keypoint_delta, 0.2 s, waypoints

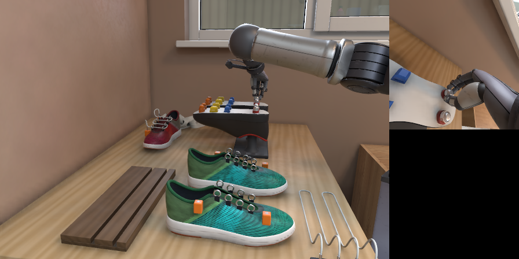R 236 210 1211, -1 100 -1, 59 1 81, 11, tips 12 27 104, 20 51 106, 5 51 105, -8 34 50. Base. Camera 382, 0 27 96, 100 0 0

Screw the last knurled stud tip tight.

R501500500499500519500500482t503509497i499492498m501495498r500501498 B500500500
